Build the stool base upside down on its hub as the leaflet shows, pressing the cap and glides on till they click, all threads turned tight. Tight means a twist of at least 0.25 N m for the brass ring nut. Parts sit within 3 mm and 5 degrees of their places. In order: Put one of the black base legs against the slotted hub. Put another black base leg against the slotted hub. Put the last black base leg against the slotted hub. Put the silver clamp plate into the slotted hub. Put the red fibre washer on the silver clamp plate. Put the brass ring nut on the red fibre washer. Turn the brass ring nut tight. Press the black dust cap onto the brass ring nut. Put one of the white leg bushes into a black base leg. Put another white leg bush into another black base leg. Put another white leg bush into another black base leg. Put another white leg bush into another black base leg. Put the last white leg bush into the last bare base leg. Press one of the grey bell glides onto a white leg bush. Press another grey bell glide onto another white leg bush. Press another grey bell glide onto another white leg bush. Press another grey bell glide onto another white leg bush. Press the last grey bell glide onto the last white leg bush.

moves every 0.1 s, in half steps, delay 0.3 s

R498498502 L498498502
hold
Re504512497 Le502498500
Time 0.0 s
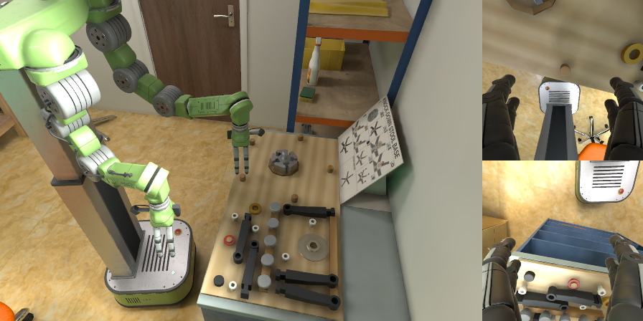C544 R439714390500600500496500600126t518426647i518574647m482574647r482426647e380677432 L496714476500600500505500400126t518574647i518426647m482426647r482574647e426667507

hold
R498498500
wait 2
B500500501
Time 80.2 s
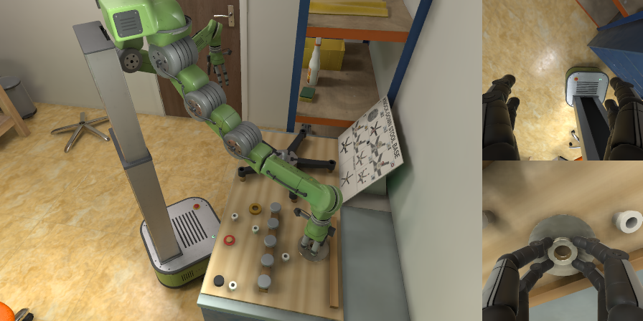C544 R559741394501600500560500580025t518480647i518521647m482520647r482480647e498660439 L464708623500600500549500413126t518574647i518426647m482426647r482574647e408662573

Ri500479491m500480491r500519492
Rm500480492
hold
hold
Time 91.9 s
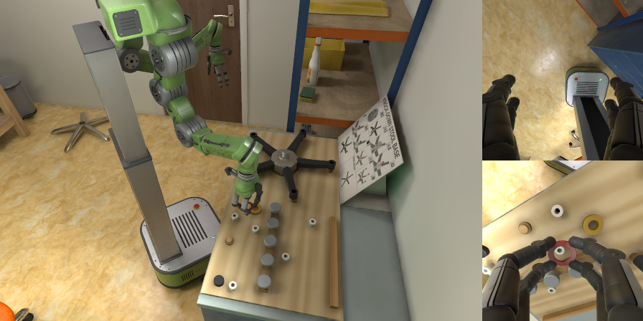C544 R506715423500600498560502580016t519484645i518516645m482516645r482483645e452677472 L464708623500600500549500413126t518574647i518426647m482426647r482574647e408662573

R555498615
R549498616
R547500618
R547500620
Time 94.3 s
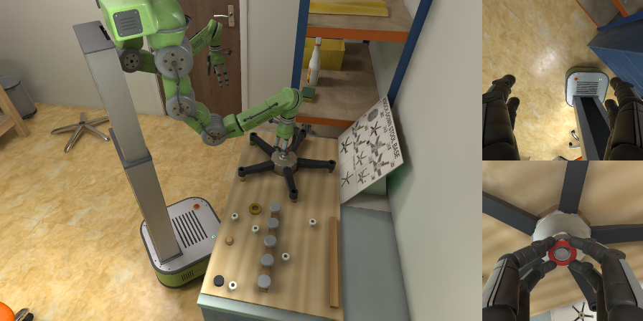C544 R542723496501600500560499580016t519484645i518516645m482516645r482483645e469684482 L464708623500600500549500413126t518574647i518426647m482426647r482574647e408662573

R496512501i501485494m501484494r501516494
R496510501i501485494m501484494r501516494
R498508500i501485494m501484494r501516494
R496510501i501484494m501485494r501516494
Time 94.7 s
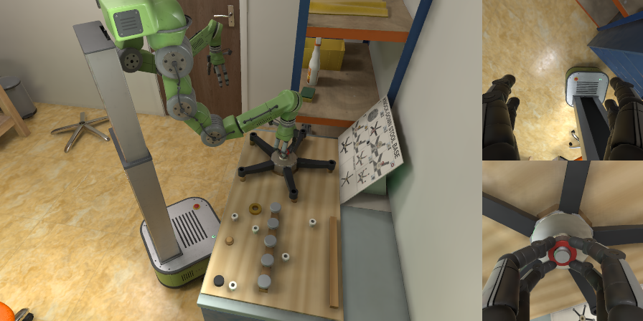C544 R542726496501600500560499580016t519484645i518516645m482516645r482483645e469685482 L464708623500600500549500413126t518574647i518426647m482426647r482574647e408662573

R496510501i501484494m501485494r501516494
R496510501i502485494m502485494r502516494
R496506501i502484494m502485494r502516494
Ri502484494m502485494r502516494
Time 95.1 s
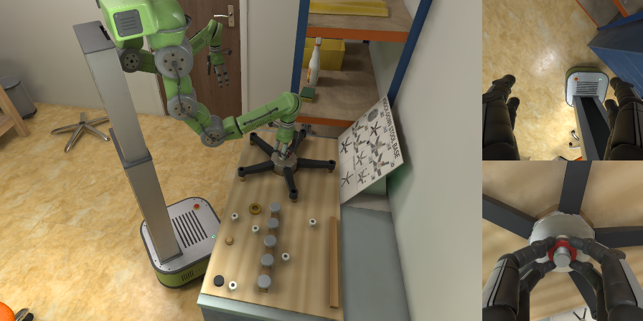C544 R542728496501600500560499580016t519484645i518516645m482516645r482483645e468685482 L464708623500600500549500413126t518574647i518426647m482426647r482574647e408662573

Ri502484494m502484494r502516494
Ri502484494m502485494r502516494
Rt499508498i501488496m501488496r501512496
R496502501t500503499i500496499m500496499r500504499
R496500501t500499500i500501500m500501500r500499500
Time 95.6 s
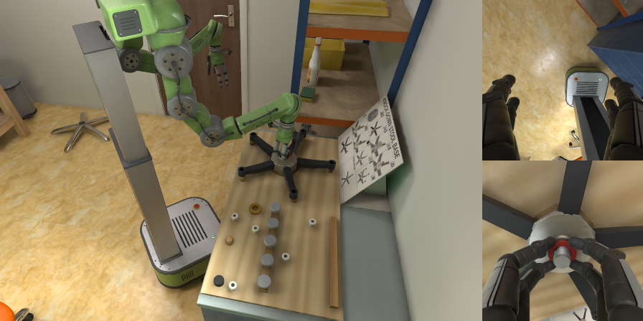C544 R542728496501600500560499580016t519484645i518516645m482516645r482483645e468685482 L464708623500600500549500413126t518574647i518426647m482426647r482574647e408662573

Ri500501500m500501500r500499500
Rt500498500i500501500m500501500r500499500
Rt500498500i500502500m500502500r500498500
R496492501t500494500i500507500m500507500r500495500
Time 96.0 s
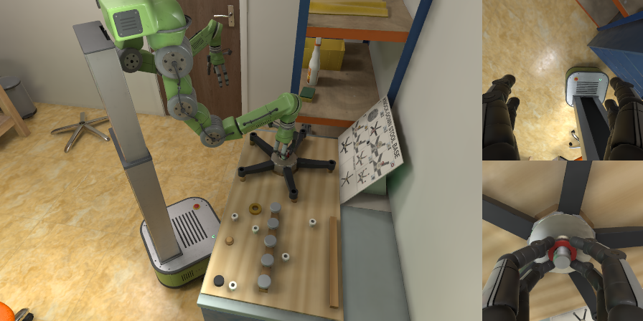C544 R542728496501600500560499580020t519482646i518518646m482518646r482481646e468685482 L464708623500600500549500413126t518574647i518426647m482426647r482574647e408662573

R498468500t500488500i500514500m500515500r500487500
R495446493500498500500t499483501i500518501m500521500r500479500
R481444454500494500500t499483500i500518500m500518500
R464454413500488500500t500489500i500512500m500511500r500489500
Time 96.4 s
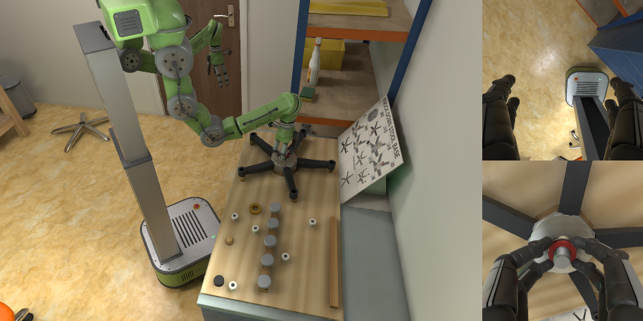C544 R542725496501600501560499580033t519475646i518524646m482525646r482476646e469685482 L464708623500600500549500413126t518574647i518426647m482426647r482574647e408662573

R454474388500484502500t500494500m500504500
R450492378498484502500
R450500374498484500500
R450500374498482500500
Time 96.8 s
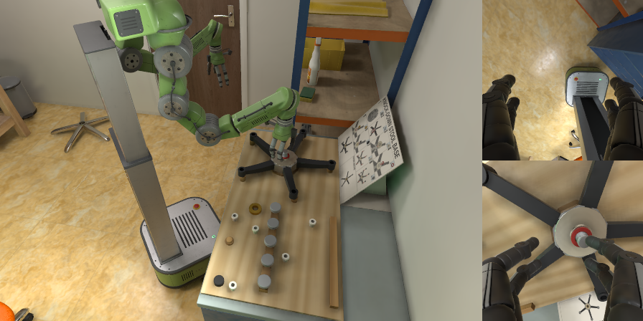C544 R535716481501600501553498585066t519459646i518541646m482542646r482459646e463681478 L464708624500600500549500413126t518574647i518426647m482426647r482574647e408662573

R448502377496482503500
R446508377496484503500
R441522382498484500500
R437538397498484500500
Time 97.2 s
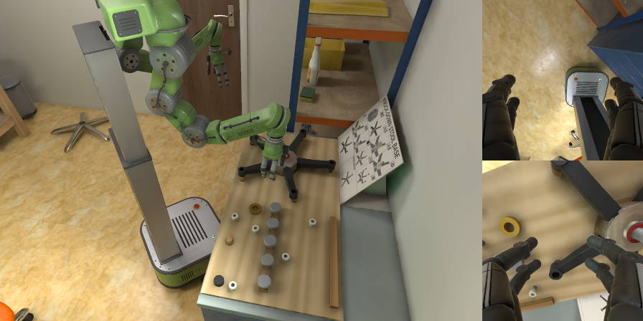C544 R524716454500600502542498591068t518458646i518542646m482542646r482458646e455679475 L464708623500600500549500413126t518574647i518426647m482426647r482574647e408662573

R444556438496486501500
R456566481496490501500
R476560502
R491544506
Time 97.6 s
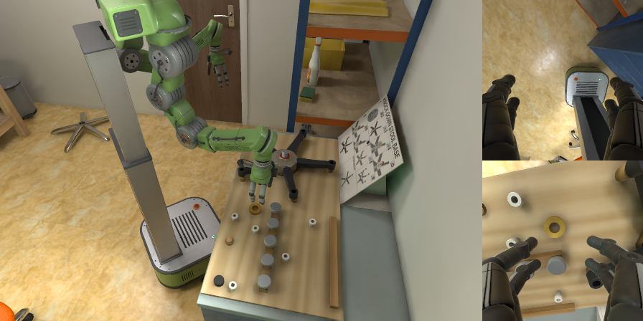C544 R512724434500600502531498595068t518458646i518542646m482542646r482458646e450682475 L464708623500600500549500413126t518574647i518426647m482426647r482574647e408662573

R498524502
hold
R498500498
hold
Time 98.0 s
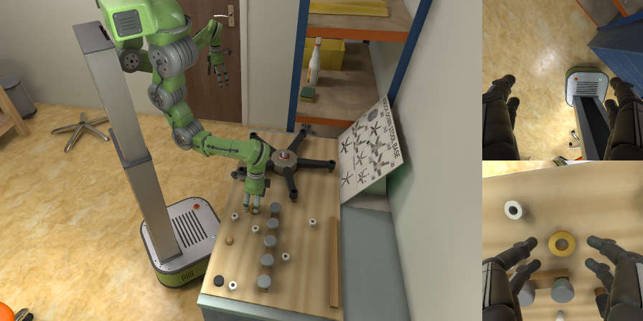C544 R509734435500600501529500596068t518458646i518542646m482542646r482458646e447685477 L464708623500600500549500413126t518574647i518426647m482426647r482574647e408662573

hold
hold
R498516498t500506500i500494500m500494500r500506500
R500532498t500511500i500489500m500489500r500511500
R500534498t500512500i500488500m500488500r500512500
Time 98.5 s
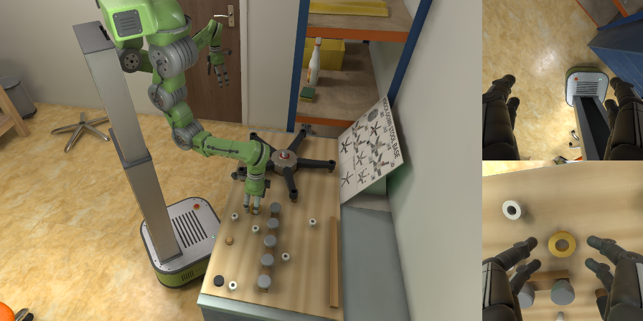C544 R509734435500600500529500596068t518458646i518542646m482542646r482458646e447685478 L464708623500600500549500413126t518574647i518426647m482426647r482574647e408662573

R498528498t500512500i500488500m500488500r500512500
R498518498t500512500i500488500m500488500r500511500
R498508500t500510500i500489500m500489500r500511500
Rt500508498i500488497m500488497r500512497
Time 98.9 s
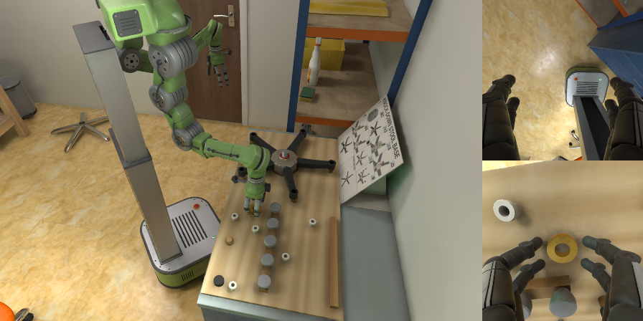C544 R509740435500600500529500596047t518469646i518532646m482532646r482469646e446686478 L464708623500600500549500413126t518574647i518426647m482426647r482574647e408662573

Rt500520492i500472488m500471488r500527489
Rt500531484i500458476m500457476r500541477
Rt499525488i500465482m500464482r500534483
Rt499520491i500471487m500470486r500529487
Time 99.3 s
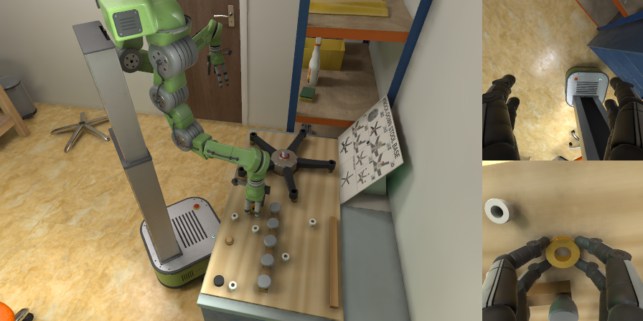C544 R509742435500600500529500596032t519476647i518524647m482524647r482477646e446686478 L464708623500600500549500413126t518574647i518426647m482426647r482574647e408662573

Rm500471487
hold
hold
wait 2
R498496498
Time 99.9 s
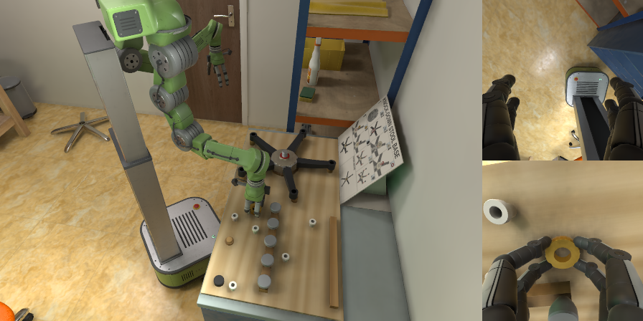C544 R509742435500600500529500596028t520478645i518522645m482523646r482478645e446686478 L464708623500600500549500413126t518574647i518426647m482426647r482574647e408662573

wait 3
R498470498500498500500
R501440496500492500500
R521416493500476498500t498521491i501469486m501468485r501531486
R542402495500456500500t498524489i501465482m501464481r501535482
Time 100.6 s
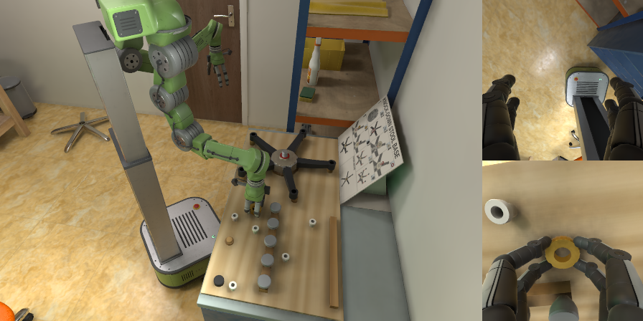C544 R509741434500600500529500596028t520478645i518522645m482523646r482478645e446686478 L464708623500600500549500413126t518574647i518426647m482426647r482574647e408662573

R558408519500436500500t498527487i501461479m501461478r501539479
R564428548500424500500t499528486i501460477m501459476r501540477
R556448570500420500500i501460478m501459477r501540477
R545464582500420500500i501460478m501459477r501540477
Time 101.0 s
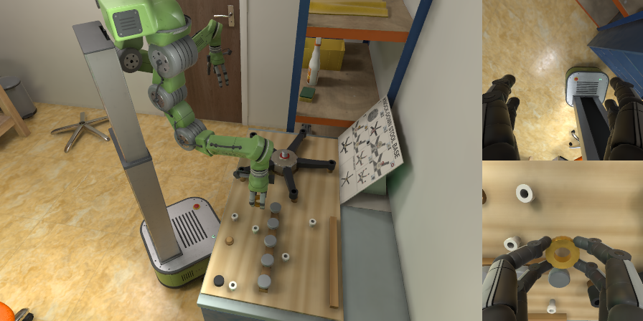C544 R515723434500600500506500600028t519478645i518522645m482522646r482478645e454680473 L464708623500600500549500413126t518574647i518426647m482426647r482574647e408662573

R534478588500420500500
R530486588502418500500
R526494589502418500500
R524498589502420500500
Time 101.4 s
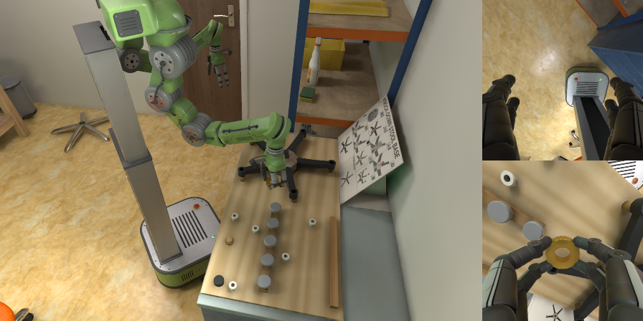C544 R528713449500600499448501585027t520479645i518522645m482522645r482478645e458674474 L464708623500600500549500413126t518574647i518426647m482426647r482574647e408662573

R524498589502420498500
R524498589502420498500
R525498591502420500500i501460477m501459476r501540477
R522500590502422500500i501460477m501459476r501540477
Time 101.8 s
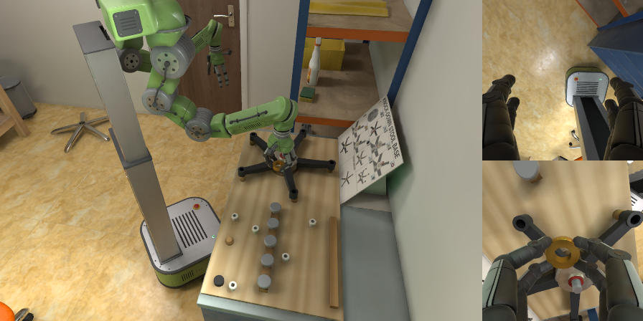C544 R534713469499600499408500539027t520479645i518522645m482522645r482478645e461672477 L464708623500600500549500413126t518574647i518426647m482426647r482574647e408662573

R520506578502430498500i501460477m501459476r501540477e519484517 Le500502500
R516516564502442498500i501460478m501459477r501540477
R511524541502462498500i502460478m501459477r501540477
R503530520502482500500i502460478m502459477r502540477
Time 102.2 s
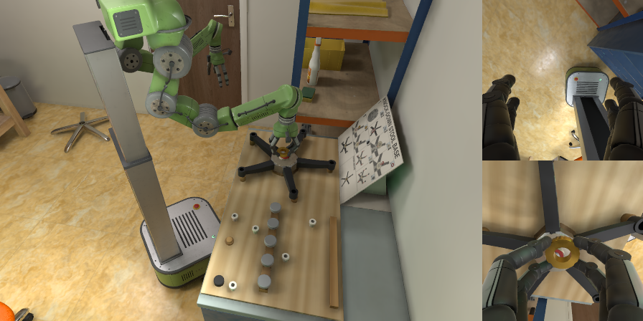C544 R539713488499600499402499481027t520479645i518522645m482522645r482478645e466669481 L464708623500600500549500413126t518574647i518426647m482426647r482574647e408662573

R499520504i502460478m502459477r502540477
R498506500502500498500i502460477m502459476r502540477
Ri502460477m502459476r502540477
Ri502460478m502459477r502540477
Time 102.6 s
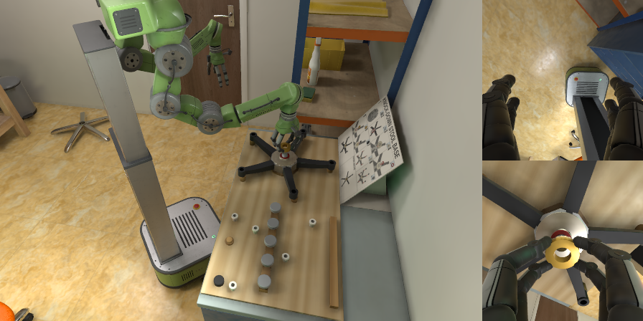C544 R542719496499600499409499458027t520479645i518522645m482522645r482478645e467670482 L464708624500600500549500413126t518574647i518426647m482426647r482574647e408662573

Ri502460478m502459477r502540477
R500500498i502460478m502459477r502540477
R502504498i502460478m502459477r502540477
R502508498i502460478m502459477r502540477
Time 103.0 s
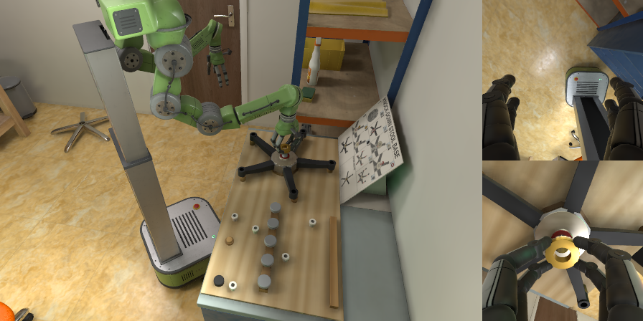C544 R542719496500600500409500458027t520479645i518522645m482522645r482478645e467670482 L464708623500600500549500413126t518574647i518426647m482426647r482574647e408662573

R500508498t498527487i502460478m502459477r502540477
R498508498i502460478m502459477r502540477
R496508501i502460478m502459477r502540477
R498512500i502460477m502459476r502540477
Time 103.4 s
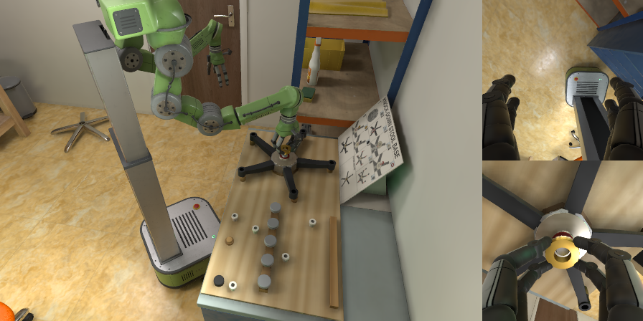C544 R542721496500600500409500458027t520479645i518522645m482522645r482478645e467671482 L464708623500600500549500413126t518574647i518426647m482426647r482574647e408662573

R500510498i502460477m502459476r502540477
R498508498i502460477m502459476r502540477
R498508500i502460478m502459477r502540477
R498510500i502460478m502459477r502540477
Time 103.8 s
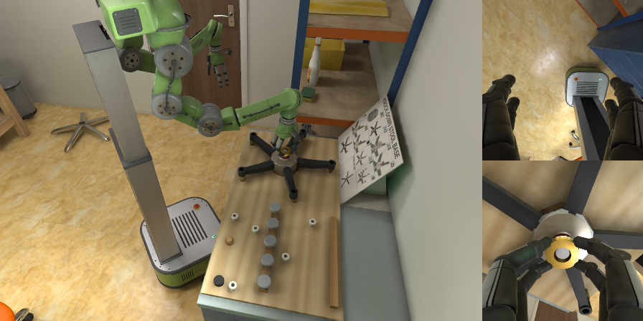C544 R542724496500600500409500458027t520479645i518522645m482522645r482478645e467672482 L464708623500600500549500413126t518574647i518426647m482426647r482574647e408662573

R498508498i503460477m502459476r503540477
Ri503460478m503459477r503540478
Ri503460478m503459477r503540478
Ri503460478m503459477r503540477
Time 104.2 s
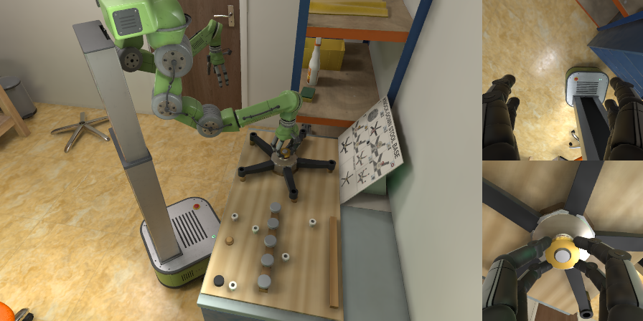C544 R542725496500600500409500458027t520479645i518522645m482522645r482478645e467673482 L464708623500600500549500413126t518574647i518426647m482426647r482574647e408662573

Ri503460478m503459477r503540477
R498506498500514500500i503460478m503459477r503540478
R498506498500556500500i503460478m503459477r503540478
R498506498500596500500i503460478m503459477r503540478
R498506498500612500500i503460478m503459477r503540478
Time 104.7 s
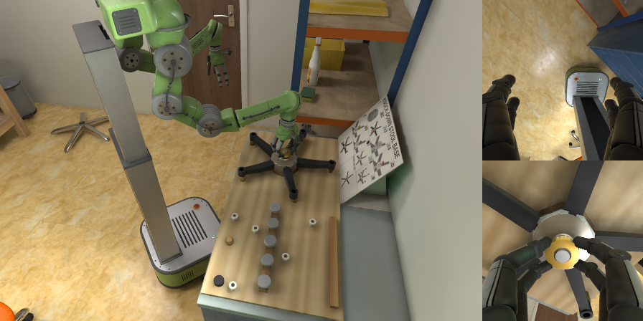C544 R542725496500600500408500462027t520479645i518522645m482522645r482478645e467673482 L464708623500600500549500413126t518574647i518426647m482426647r482574647e408662573

R498506498500614500500i503460478m503459476r503540477
R498506498500614500500i503460478m503459476r503540477
R498506498500612500500i503460478m503459476r503540477
R498506498500614500500i503460478m503459476r503540477
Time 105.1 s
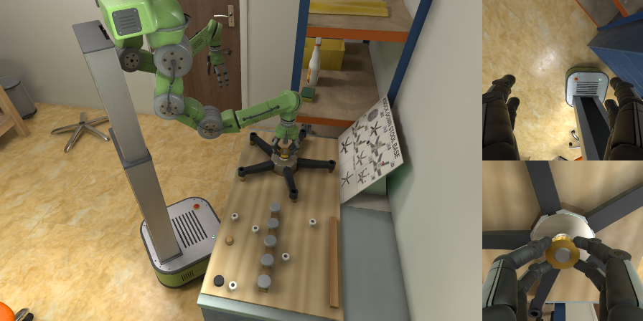C544 R542725496500600500407500537027t520479645i518522645m482522645r482478645e467676482 L464708623500600500549500413126t518574647i518426647m482426647r482574647e408662573

R498506498500614500500i503460478m503459476r503540477
R498506498500612500500i503460478m503459476r503540477
R498506498500614500500i503460478m503459476r503540477
R498506498502614500500i503460478m503459476r503540477
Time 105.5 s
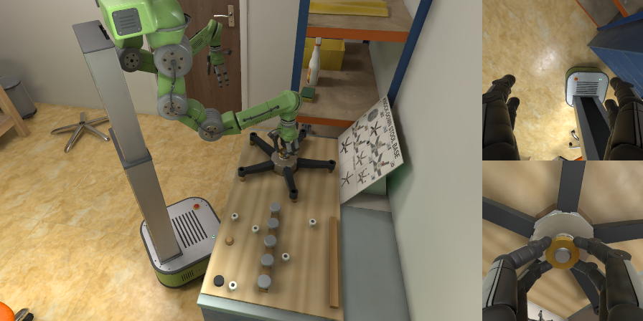C544 R542725496501600500466500594027t520479645i518522645m482522645r482478645e468678482 L464708623500600500549500413126t518574647i518426647m482426647r482574647e408662573

R498506498502614502500t497527486i503460478m503459476r503540477
R498506498500614502500i503460478m503459476r503540477
R498506498500614500500i504460478m503459476r503540477
R498506498500614500500t498528487i504461478m503459477r503540477
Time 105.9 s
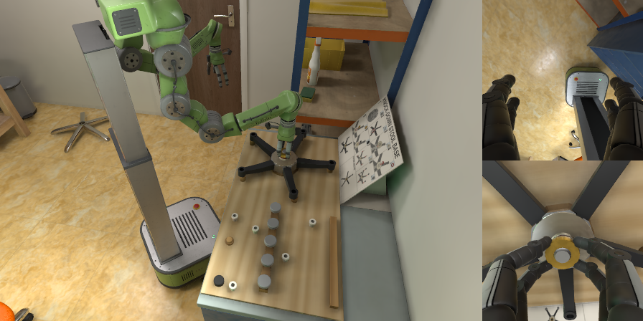C544 R542725496500600500547499588027t519479645i518522645m482522645r482478645e468681482 L464708623500600500549500413126t518574647i518426647m482426647r482574647e408662573

R498506498502614502500i504461478m504459477r504540477
R498506498502614500500i504461478m504459477r504540477
R498506498500614500500i504461479m504459477r504540478
R498506498500614502500i504461479m504459477r504540478
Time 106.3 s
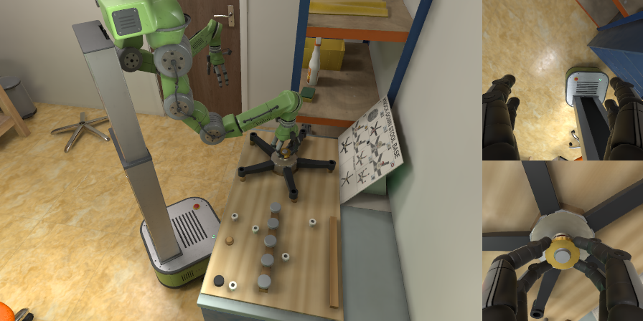C544 R542725496500600500597500522027t519478645i518522645m482522645r482478645e469683482 L464708624500600500549500413126t518574647i518426647m482426647r482574647e408662573

R498506498502600500500i504460478m504459476r504540477
R498506498502558500500i504460478m504459476r504540477
Ri504460479m504459477r504540478
Ri504461479m504459477r504540478
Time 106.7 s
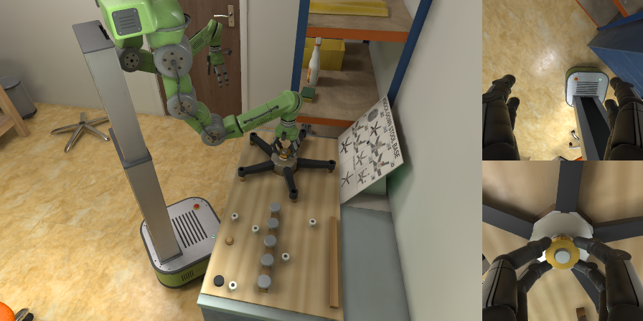C544 R542725496501600500583499445027t519478645i518522645m482522645r482478645e469684482 L464708623500600500549500413126t518574647i518426647m482426647r482574647e408662573

Ri504461478m504459477r504540477
Rt499519492i503472488m503471487r503528487
R498508500t500505498i501493498m501492498r501507498
Rt500499500i500501500m500501500r500500501
Rt500499500i500501500m500501500r500499500
R498506498t499499500i500501500m500501500r500499500
R498504498t499498500i500501500m500501500r500499500
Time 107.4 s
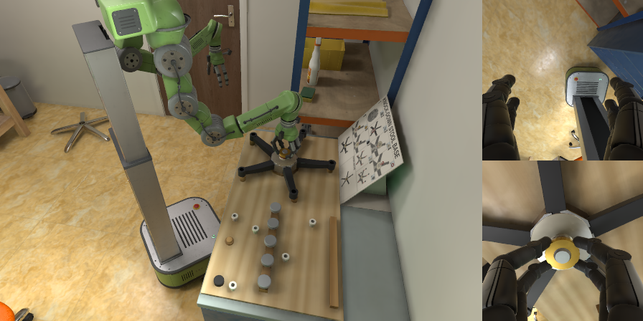C544 R542726496501600500579500438029t519477645i518523645m482523645r482477645e469684482 L464708623500600500549500413126t518574647i518426647m482426647r482574647e408662573

R498500498500486500500t499494500i500506500m500505500r500495500
R496498499500444500500t500492501i500508501m500507501r500493501
R496496499500406500500t500492501i500506501m500507501r500493501
R498494500500390500500t500497501m500503501r500497501
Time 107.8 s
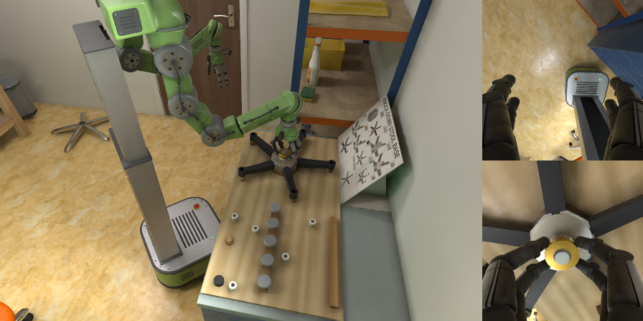C544 R542726496500600500580500439034t519474645i518525645m482526646r482474646e469684482 L464708624500600500549500413126t518574647i518426647m482426647r482574647e408662573

R498494500500386500500
R498494500500386500500t500502500
R500494498500386500500t500501500
R500496498500386498500
